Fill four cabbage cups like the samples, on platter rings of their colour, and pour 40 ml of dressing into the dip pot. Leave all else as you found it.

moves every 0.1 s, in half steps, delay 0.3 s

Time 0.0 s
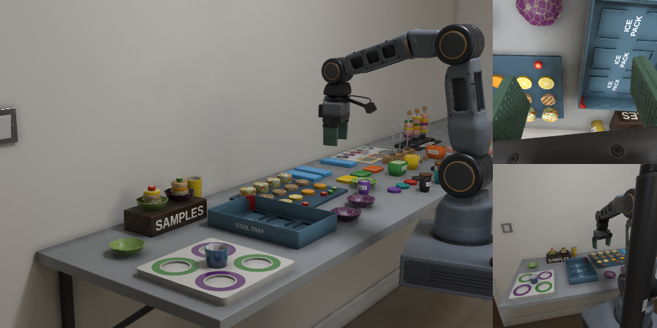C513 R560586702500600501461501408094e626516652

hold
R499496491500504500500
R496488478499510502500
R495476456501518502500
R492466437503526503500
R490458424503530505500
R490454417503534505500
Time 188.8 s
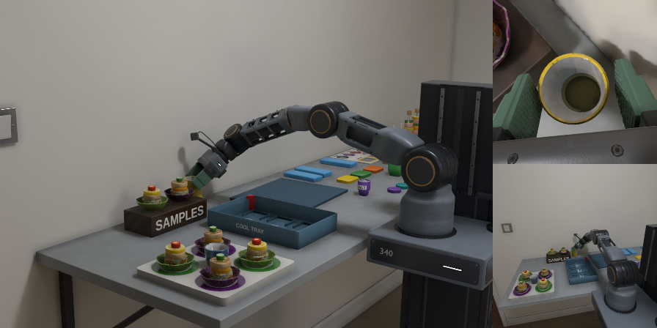C513 R456624743429566476468500595068e556571705

R547422464
R539444470
R525462479
R512482489
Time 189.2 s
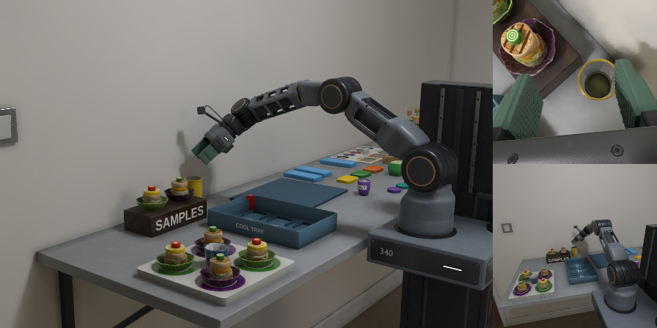C513 R463604738428566476468500595072e562553700

hold
hold
hold
hold
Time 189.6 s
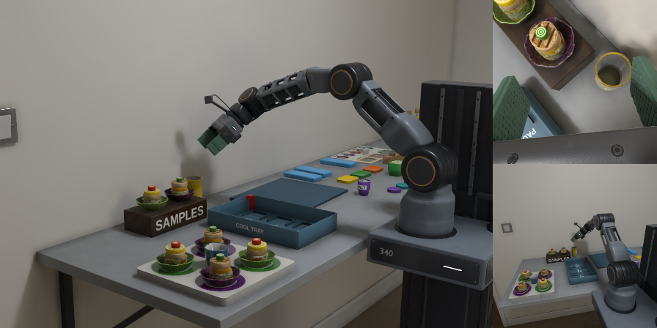C513 R468597734429566476468500595094e567543695

hold
hold
hold
hold
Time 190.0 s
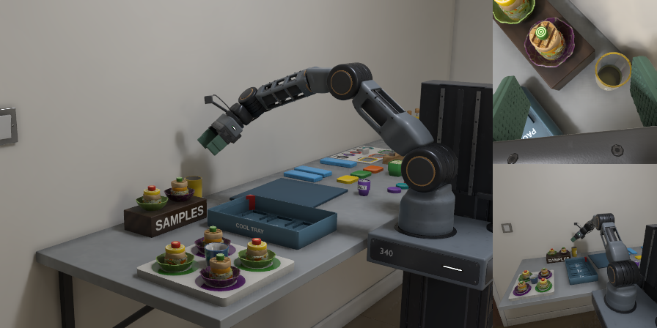C513 R467597734429566476468500595094e567543695

hold
hold
hold
hold
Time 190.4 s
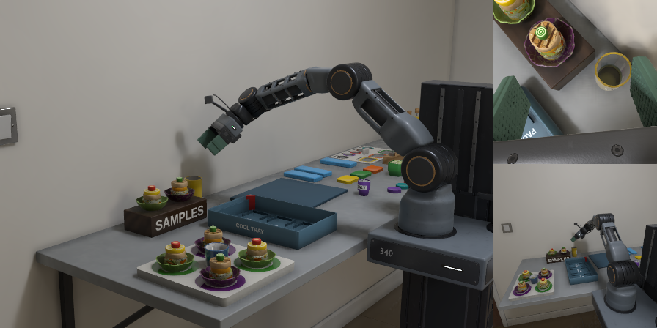C513 R467597734429566476468500595094e567543695

hold
hold
hold
hold
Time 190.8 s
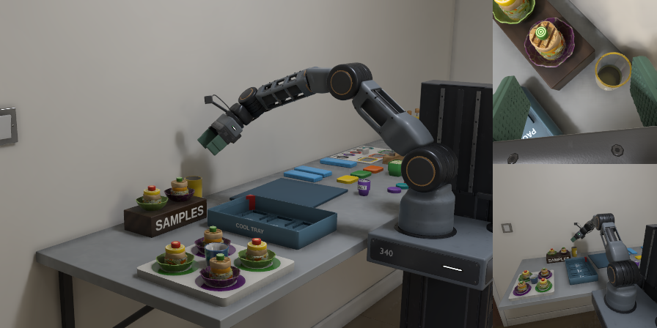C513 R467597734429566476468500595094e567543695

hold
hold
hold
hold
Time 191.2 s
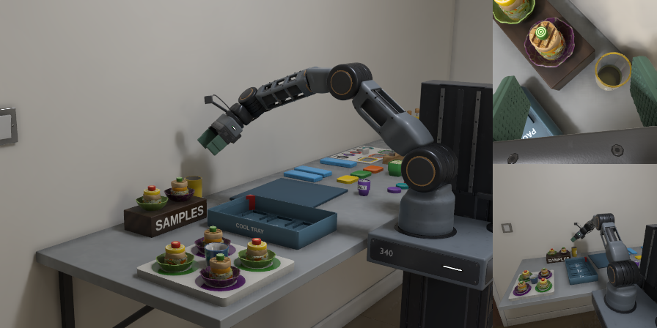C513 R467597734429566476468500595094e567543695

done
